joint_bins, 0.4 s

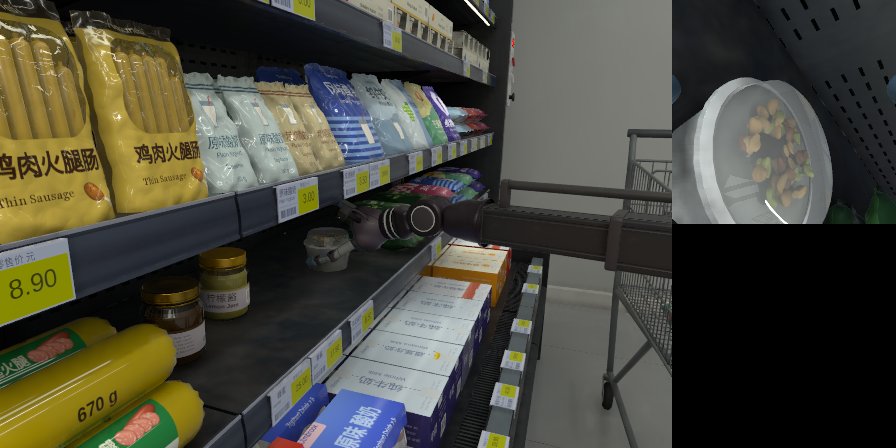R joints -33 169 171 0 -18 60, 897 559 64, 80 52 -30, 60 -64 47, 132, tips 0 -74 147, 64 37 147, -64 37 147. Torso joints 406. Camera -92 919 319, 91 -35 -21, -36 -93 1

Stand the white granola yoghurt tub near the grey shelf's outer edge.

128 128 128 127 127 128 216 128 134 129 128 128 128 137 123 130 128
